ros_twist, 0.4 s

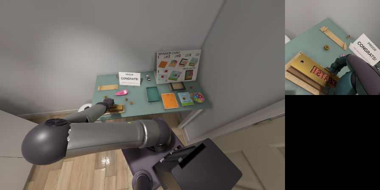R 467 149 53, 1 0 -100, 91 -42 1, 36, tips 15 21 124, 24 72 125, 6 72 125, -10 42 56, -22 42 51. Base. Head -32 56. Camera 2 118 793, 47 -30 -83, -53 -85 0

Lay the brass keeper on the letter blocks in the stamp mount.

twist: {linear: {x: 0.000, y: -0.002, z: -0.024}, angular: {x: 0.00, y: 0.01, z: 0.01}}
gripper: {position: 0.021}
thumb: {thumb_x: 0.000, thumb_y: 0.000, thumb_z: 0.000}
index: {index_x: 0.000, index_y: 0.000, index_z: 0.000}
middle: {middle_x: 0.000, middle_y: 0.000, middle_z: 0.000}
ring: {ring_x: 0.000, ring_y: 0.000, ring_z: 0.000}
little: {little_x: 0.000, little_y: 0.000, little_z: 0.000}
cmd_vel: {linear: {x: 0.000, y: 0.000}, angular: {z: 0.000}}
head: {pan: 0.00, tilt: 0.00}
